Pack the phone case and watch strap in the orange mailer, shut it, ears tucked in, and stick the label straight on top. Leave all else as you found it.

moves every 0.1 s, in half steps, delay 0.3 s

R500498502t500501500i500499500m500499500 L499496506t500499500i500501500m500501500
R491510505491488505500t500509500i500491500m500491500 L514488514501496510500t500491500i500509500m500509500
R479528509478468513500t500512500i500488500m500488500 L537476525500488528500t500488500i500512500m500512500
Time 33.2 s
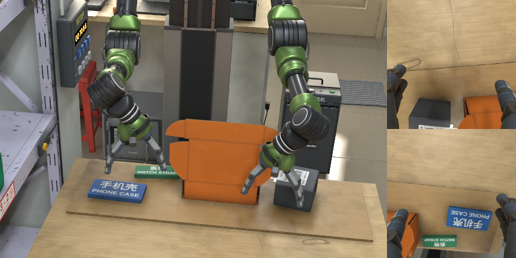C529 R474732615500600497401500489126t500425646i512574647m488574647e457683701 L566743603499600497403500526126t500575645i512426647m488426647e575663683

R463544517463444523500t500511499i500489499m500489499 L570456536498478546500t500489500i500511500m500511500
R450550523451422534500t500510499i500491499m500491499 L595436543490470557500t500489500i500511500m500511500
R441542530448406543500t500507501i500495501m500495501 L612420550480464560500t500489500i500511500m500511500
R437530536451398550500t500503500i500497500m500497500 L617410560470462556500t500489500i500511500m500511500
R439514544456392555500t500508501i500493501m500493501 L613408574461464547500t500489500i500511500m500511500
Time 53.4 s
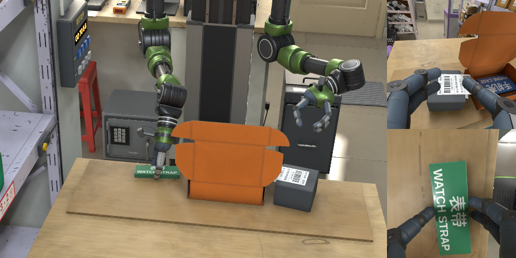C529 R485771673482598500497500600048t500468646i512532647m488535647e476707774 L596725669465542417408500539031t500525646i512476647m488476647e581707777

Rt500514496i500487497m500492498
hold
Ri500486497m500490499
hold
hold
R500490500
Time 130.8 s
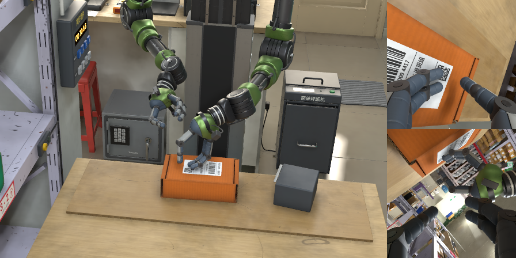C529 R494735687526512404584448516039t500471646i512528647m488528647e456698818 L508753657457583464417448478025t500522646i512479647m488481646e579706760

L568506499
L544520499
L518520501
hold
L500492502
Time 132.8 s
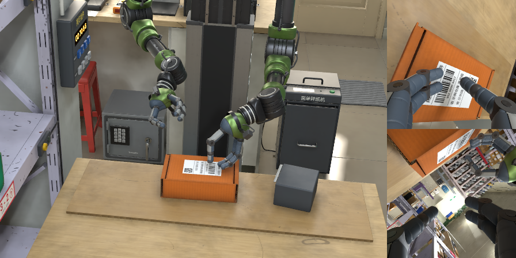C529 R494735687526512404584448516039t500471646i512528647m488528647e456698818 L532750655457583464417448478025t500522646i512479647m488480647e583707765

hold
hold
hold
L500506502
L500514502
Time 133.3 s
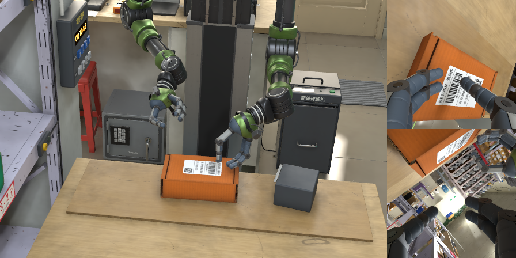C529 R494735687526512404584448516039t500471646i512528647m488528647e456698818 L537750655457583464417448479025t500522646i512479647m488480647e584707765

L498520502
L500520502
L504514502
L512508503
L522504502
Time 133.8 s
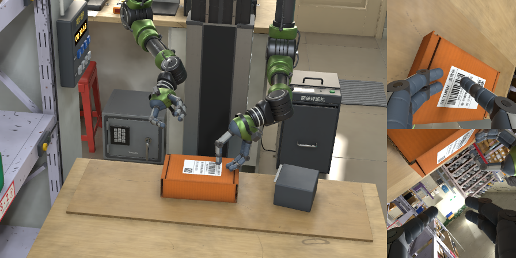C529 R494735687526512404584448516039t500471646i512528647m488528647e456698818 L537752655457583464417448479025t500522646i512479647m488480647e584707764

L532502500m500497501
L536502498m500495501
L536502500m500494501
L528500500
L520496501m500492502
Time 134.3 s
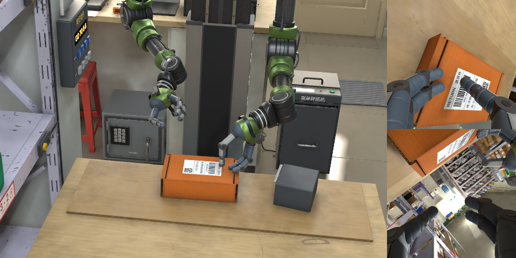C529 R494735687526512404584448516039t500471646i512528647m488528647e456698818 L540754655457583464417448479023t500522646i512479647m488483646e584707764

L510484501
L506472500t500504500i500496500m500488502
L508458503t500510500i500490500m500482501
L516446507m500490500
L537440519m500497499
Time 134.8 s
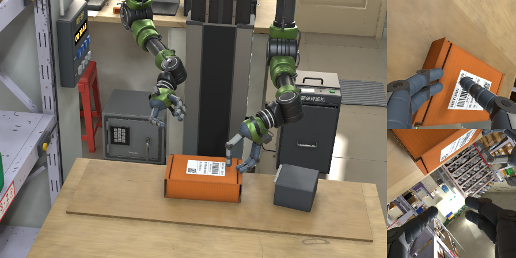C529 R494735687526512404584448516039t500471646i512528647m488528647e456698818 L544753655457583464417448479026t500522646i512479647m488479647e584707764

L560438530m500502499
L579438540
L587438544
L585442542m500501500
L573450539
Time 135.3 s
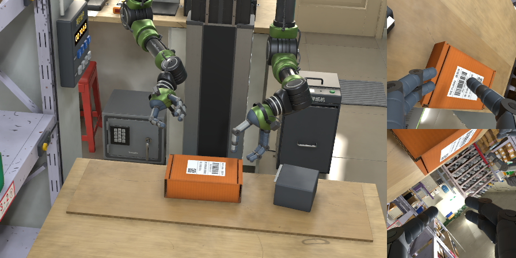C529 R494735687526512404584448516039t500471646i512528647m488528647e456698818 L551742657457583464417448479046t500531646i512470647m488468646e585707767

L550466526
L527482516
hold
hold
hold
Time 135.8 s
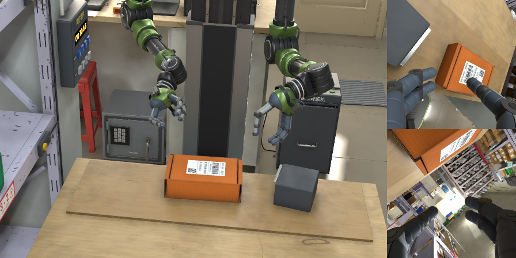C529 R494735687526512404584448516039t500471646i512528647m488528647e456698818 L565732665457583464417448479045t500531646i512470647m488469646e585707771

R493508489511508483500
R484518475525514464500
R477526460536520446500
R473532454542522437500
R471532450545524433500
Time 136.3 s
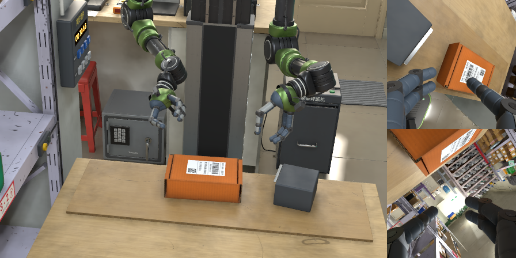C529 R493736686525514404582444513039t500471646i512528647m488528647e456698817 L566732665457583464417448479045t500531646i512470647m488469646e585707772

R471534450547524431500
R471534450547524429500
R474534448547524427500 L500498502
R478536446547524427500
R482538443547524429500
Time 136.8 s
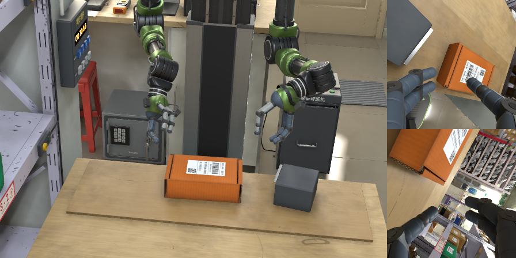C529 R487743676519532407549415481039t500471646i512528647m488528647e468702811 L566732665457583464417448479045t500531646i512470647m488469646e585707772

R492548439545524431500
R504554438545524433500
R516554443538520440500
R528548450533516452500
R538532467522510469500
